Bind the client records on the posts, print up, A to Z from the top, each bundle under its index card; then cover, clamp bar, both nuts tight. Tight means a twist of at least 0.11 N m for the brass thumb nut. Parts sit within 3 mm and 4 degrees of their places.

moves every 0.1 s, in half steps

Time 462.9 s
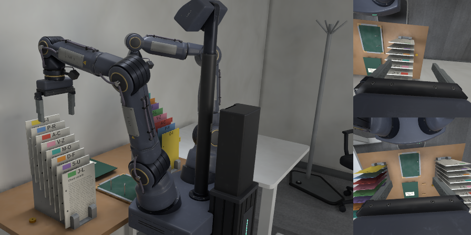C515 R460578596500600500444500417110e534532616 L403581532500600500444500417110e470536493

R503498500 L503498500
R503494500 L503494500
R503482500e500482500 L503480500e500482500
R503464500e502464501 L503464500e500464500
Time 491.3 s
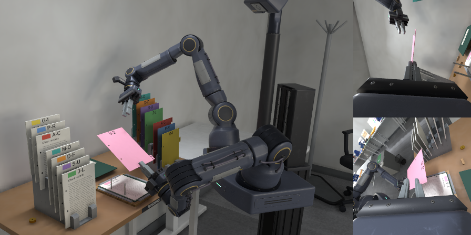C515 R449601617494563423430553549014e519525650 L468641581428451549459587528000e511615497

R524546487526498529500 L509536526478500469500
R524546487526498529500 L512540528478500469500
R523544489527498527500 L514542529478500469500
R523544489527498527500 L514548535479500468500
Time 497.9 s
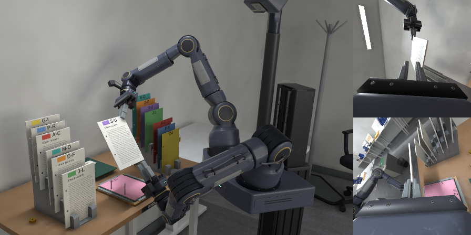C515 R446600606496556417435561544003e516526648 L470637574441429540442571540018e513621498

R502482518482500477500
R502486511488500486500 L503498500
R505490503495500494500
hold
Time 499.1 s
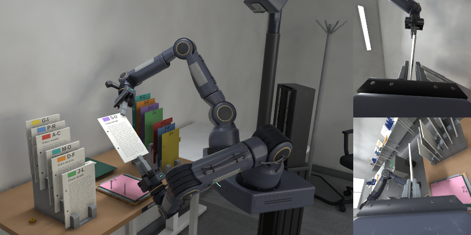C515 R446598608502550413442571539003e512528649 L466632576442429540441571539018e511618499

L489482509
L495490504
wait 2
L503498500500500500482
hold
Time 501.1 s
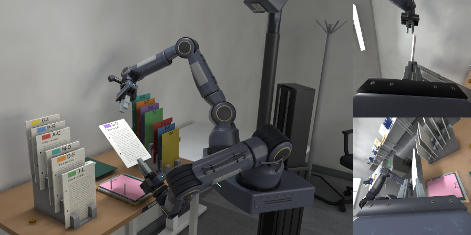C515 R447595618499553415438566542018e514527651 L467636578436436543447577535003e512618498

R524542500523498526500 L512534521479500470500
R525552489526498529500 L508534523478500469500
R525552489526498529500 L510536524479500470500
R524550490526498529500 L510536527480500469500
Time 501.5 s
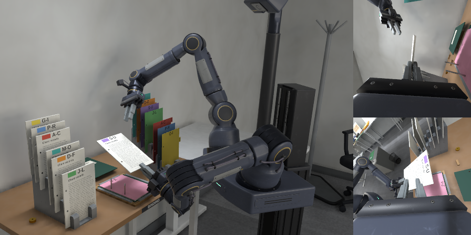C515 R451606616488567427426543551018e522523651 L469644583424461551467592521003e512614496

R523550492526498529500 L512538528480500469500
R523550492525498527500 L514542532479500470500
R524552490526498529500 L518552537478500469500
R524550490525498530500 L521558542479500468500
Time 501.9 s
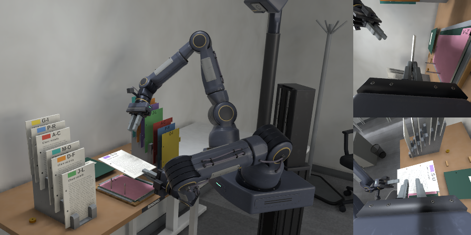C515 R456618614473575440418516556018e529521652 L472655591417489555491599506003e510611498

R520540492521500525500 L521554540483502473500
R516530494516500519500 L517542532487502481500
R512520497512500511500 L512528521491500489500
R506508499
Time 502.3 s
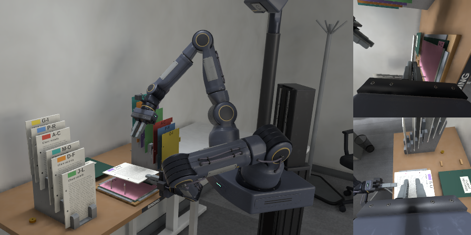C515 R459624613464577448417500556018e532520652 L474663597417505556504600497003e508612504

hold
hold
hold
hold
R500474510497500500496 L497498493
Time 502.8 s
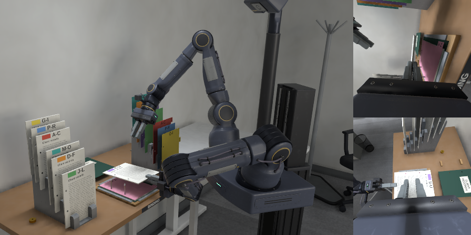C515 R458624613464578448417500556018e531520652 L474663597417505556504600497003e508612504

R495448524495500504500 L492498487
R493424534495500504500 L490498486
R491412540493500503506 L492498484
R492408546492498504500 L492498487500498500500
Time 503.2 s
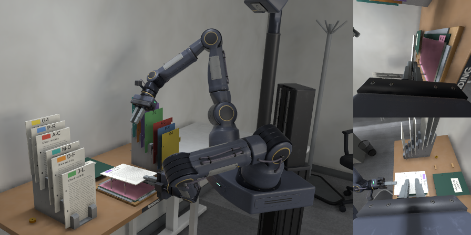C515 R457609620463574445417501556014e541518654 L472663594417505556504600497003e508611502

R492412553492500504500 L494498491
R494424567495500504500 L497500493
R498440579496500502500 L499502494
R504464591 L501506498
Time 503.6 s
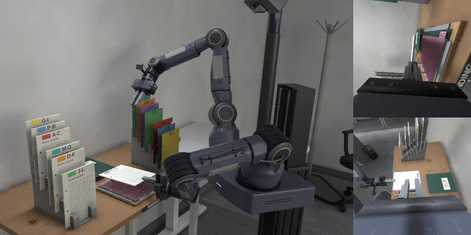C515 R455592637461571441417501556014e548518656 L471664592417506555504600496003e508610501

R509486597 L503508500
R517496600 L503508500
R526498602 L501508498
R539500597 L501506498
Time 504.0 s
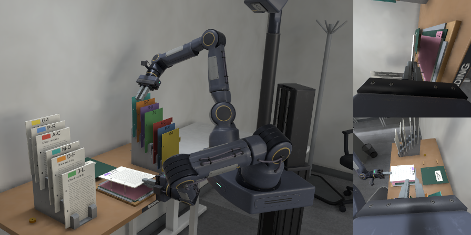C515 R458591657461571441417501556014e544518656 L471666593417506555504600496003e509612502

R550500592 L503504500
R558498588
R560498585
R560498585
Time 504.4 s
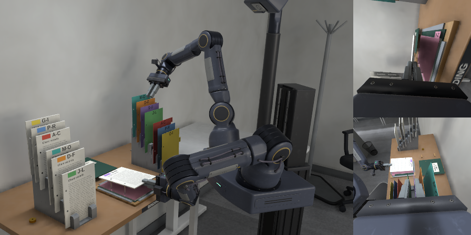C515 R471591679461571441417501556014e540519657 L471667593417506555504600496003e509612502

R560500582
R548500566
R535498544
R519498521
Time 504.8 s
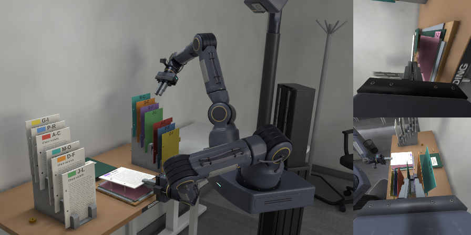C515 R479591692461571441417501556014e534522660 L471667593417506555504600496003e509612502

hold
hold
hold
R501510498 L501508498
R501522498 L501518498
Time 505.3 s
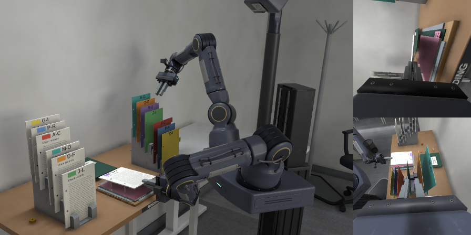C515 R479592692461571441417501556014e533522660 L471667593417506555504600496003e509613502

R503534500 L503528500
R503540500 L503532500
R503544500 L503528500
R501540498 L501518498
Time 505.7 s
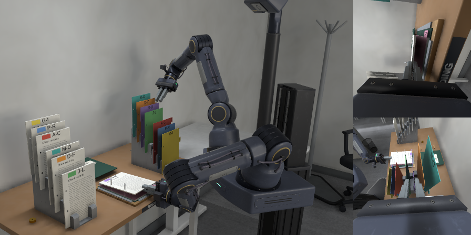C515 R479601692461571441417501556014e529525662 L471674593417505555504600496003e509618504

R503532500 L502508497
R503522500
R503508500
hold
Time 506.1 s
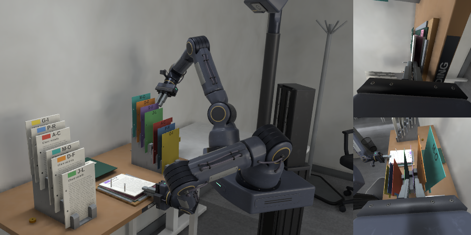C515 R479606692461571441417501556014e527526663 L471675592417506555504600496003e509618504

hold
R501498498499500502486 L502496501502500501514
L502496501502500501506
L501498498
R504498498
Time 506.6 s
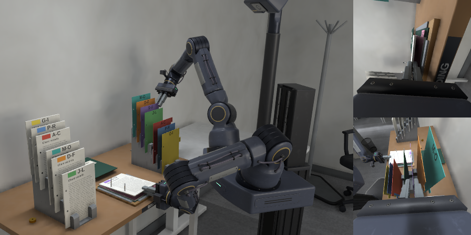C515 R479606692461570441417501556003e526526663 L471675593417505555504600497003e509619504

hold
hold
R503490500 L508498499
R503474500 L518498498
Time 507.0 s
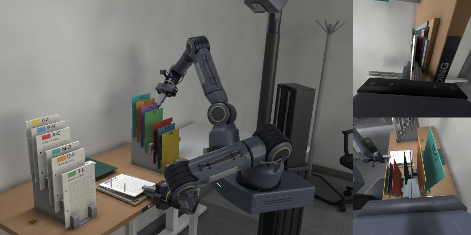C515 R479606692461570441417501556000e527526663 L471675592417505555504600497009e509619504

R504454498 L530496496
R502440497 L538494495
R493440483 L535482493504500508500
R476454458 L520464492513500519500
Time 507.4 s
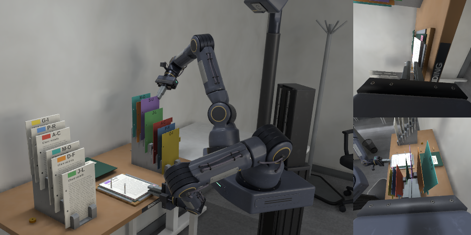C515 R479596692461571441417501556000e532523660 L477674592417504555503600497009e510620503

R458472435 L509450491519500526510
R448486418 L503446490519500528500
R444494413 L499444487520500531500
R445496412 L497444483520500531500
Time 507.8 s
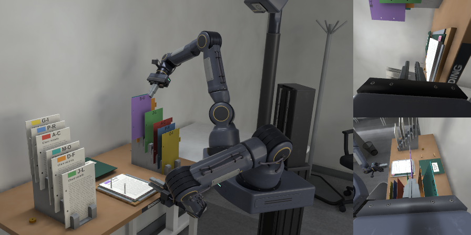C515 R467591675461570441417501556000e539520657 L478662590419478554482598512019e511623502

R448498411 L493444478521502530500
R454498406 L490444473521502530500
R464498403 L486444468521500530500
R476496399 L482444463519500528500
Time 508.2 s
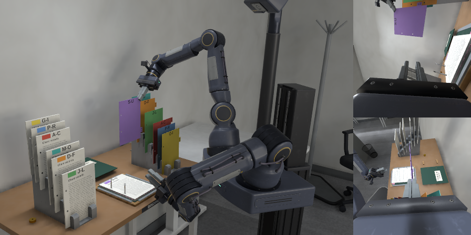C515 R457591655461570441417501556000e543518656 L476651584426453549461589526019e512623500

R486498399500500500500 L479446460519500528500
R491498393498500496500 L477446457521500530500
R492502401493500490500 L481456462517500524500
R490506414485500480500 L485466472512500518500
